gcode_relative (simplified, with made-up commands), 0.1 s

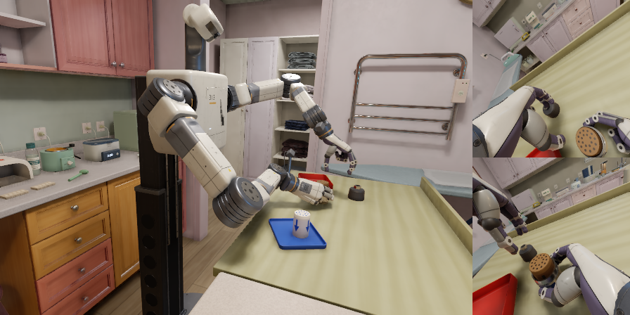R 491 175 913, 30 81 -50, 94 -34 1, 48, tips 16 15 124, 24 78 125, 7 78 125, -10 42 56, -22 42 51. L 542 217 1005, 1 0 -100, -99 -11 -1, 66, tips 15 -6 124, 24 -87 126, 7 -88 126, -10 -40 66, -21 -39 60. Base. Camera 526 -860 1281, -34 91 -23, 93 35 3

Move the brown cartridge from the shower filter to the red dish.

T1 G91 G1 X0.0 Y0.0 Z0.0 A0.0 B0.0 C0.0 S33.6
T2 G91 G1 X-11.4 Y-9.4 Z-3.2 A0.1 B-0.1 C-3.7 S66.2
